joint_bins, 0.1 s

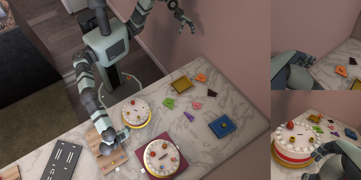R joints 107 24 31 33 52 -97 -124, 541 -281 133, -42 15 -89, 30 95 2, 37, tips 12 15 104, 20 63 105, 5 64 105, -8 34 55. L joints 160 6 -92 133 -73 -7 23, 336 448 265, 59 -48 -65, -52 -84 15, 81, tips 13 10 103, 18 -89 104, 3 -89 105, -11 -90 102. Torso joints 676. Base. Camera 799 -333 1133, -37 25 -90, 64 77 -5

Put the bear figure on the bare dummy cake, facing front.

119 131 121 112 115 117 136 116 128 128 128 128 128 128 128 128 128 128 128 128 128 128 128 128 128 128 128 255 128 128 128 128 128 128 128 128 128 128 128 128 128 128 128 128
